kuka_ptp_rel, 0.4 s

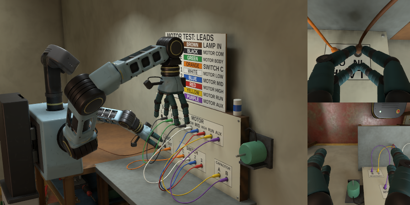R joints 18 136 4 93 -43 108 95, 320 -419 383, 0 0 -100, 0 100 0, 112, tips 19 -66 131, 19 66 131, -19 66 131, -19 -66 131. L joints 77 52 -85 114 34 -68 -17, 593 188 87, 75 2 -67, -3 100 0, 7, tips 18 12 131, 19 -12 131, -19 -7 129, -19 7 130. Torso joints 625. Base. Camera -304 -1501 691, 45 87 -20, 88 -47 -3

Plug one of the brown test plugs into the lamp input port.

R: PTP_REL {A1 -0.07, A2 0.01, A3 0.02, A4 -0.03, A5 0.00, A6 -0.02, A7 -0.01}
L: PTP_REL {A1 -1.23, A2 0.44, A3 -0.42, A4 0.95, A5 -4.75, A6 0.89, A7 2.39}
L: GRIP(9.9)
L: SET_thumb({thumb_x 0.0, thumb_y 6.6, thumb_z 1.3})
L: SET_index({index_x 0.0, index_y -8.5, index_z 2.4})
L: SET_middle({middle_x 0.0, middle_y -3.7, middle_z 0.7})
L: SET_ring({ring_x 0.0, ring_y 4.2, ring_z 0.8})
